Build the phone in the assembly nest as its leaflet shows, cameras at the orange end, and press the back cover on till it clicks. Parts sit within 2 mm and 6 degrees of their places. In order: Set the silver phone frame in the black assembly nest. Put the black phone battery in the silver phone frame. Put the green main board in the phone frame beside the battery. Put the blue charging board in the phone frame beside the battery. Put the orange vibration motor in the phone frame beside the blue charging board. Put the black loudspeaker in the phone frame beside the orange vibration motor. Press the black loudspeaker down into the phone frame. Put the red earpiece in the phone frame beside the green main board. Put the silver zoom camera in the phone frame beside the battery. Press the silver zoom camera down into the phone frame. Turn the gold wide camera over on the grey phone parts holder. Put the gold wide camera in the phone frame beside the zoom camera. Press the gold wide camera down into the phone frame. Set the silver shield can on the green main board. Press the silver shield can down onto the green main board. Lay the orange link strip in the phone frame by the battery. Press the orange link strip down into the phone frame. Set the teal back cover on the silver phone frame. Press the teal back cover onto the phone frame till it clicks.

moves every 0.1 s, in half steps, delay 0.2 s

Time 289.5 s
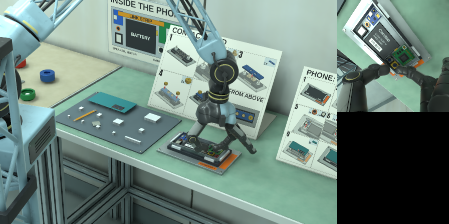C530 R539737602494600498597506523012t500481658i530624657m500517660r470624657e474575598

R492504498496500518500
R496504500497500512500
R498510499
R498516499
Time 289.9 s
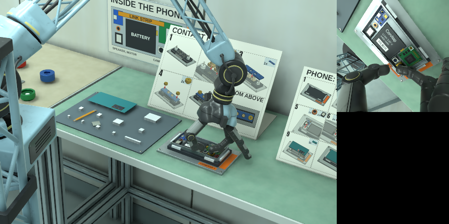C530 R536737602480598496595520522014t500481658i530624657m500518660r470624657e477578599

R500516500
R498516499
hold
R496512498m500504504
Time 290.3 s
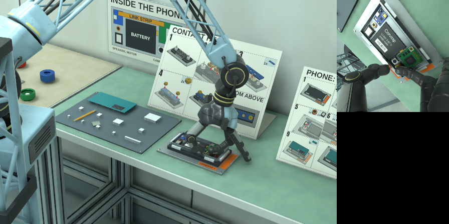C530 R536739602479598495595522522011t500481658i530624657m500515657r470624657e479581599

Rm500505505
Rm500505506
Rm500506507
Rm500507508
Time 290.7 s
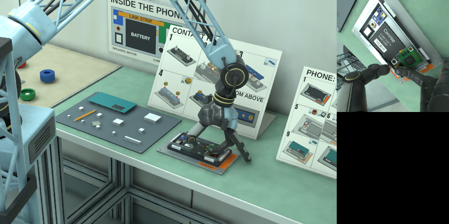C530 R536740602479598495595521522011t500480658i530624657m500514656r470624657e479581599

Rm500508508
Rm500508508
Rm500509508
hold
Rm500510508
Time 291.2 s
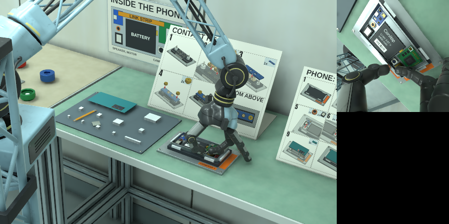C530 R536739602479598495595521522011t500480658i530624657m500515658r470624657e479581599

R496508500m500511508
R496502500
R496492498m500511508
R495480502499498502500t500499500m500512507
R480474510500490500500t500496500m500514504e477480507
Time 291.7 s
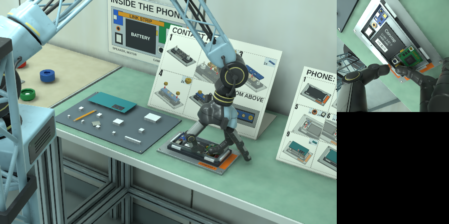C530 R536739602479598495595522522013t500480658i530624657m500517661r470624657e478580599

R460474523500478500500t500495500m500508499e463472513
R442482534501462498500t500496500m500498495e454470518
R432488541501448498500m500493494
R426494544502436496500
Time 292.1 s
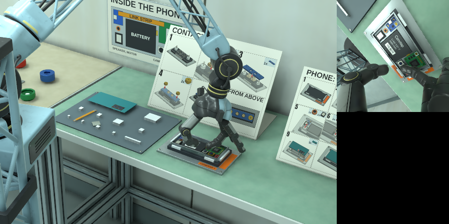C530 R530734605480598493592521532029t500477658i530624657m500530665r470624657e474576600

R424496543503428495500
R422498542503426495500
R425498542504426497500
R424500543504424497500
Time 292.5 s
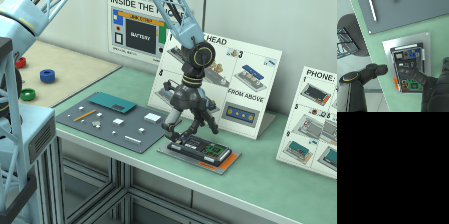C530 R515733613488598487567518572024t500476658i530624657m500523660r470624657e463569603

R424500543504424497500
R425500542504426497500
R425500542504426500500
R426500540504426500500
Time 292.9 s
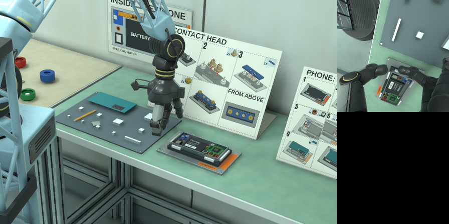C530 R500733622497599486520514597024t500476658i530624657m500523660r470624657e453563604

R426500540506426501500
R426498542506426501500
R426500542505426503500
R425500542503426504500
